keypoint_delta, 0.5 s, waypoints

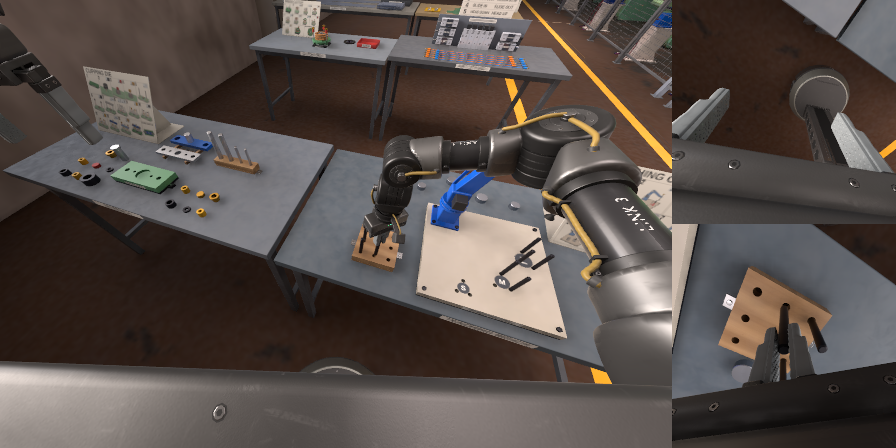R 133 569 376, 0 100 0, -92 0 -39, 11. L -423 182 308, 0 100 0, 100 0 -3, 110. Base. Head 2 52. Camera 673, 0 79 61, 100 0 0

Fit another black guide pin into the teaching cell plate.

R679481452490499496510499505 L500500500 B500500500
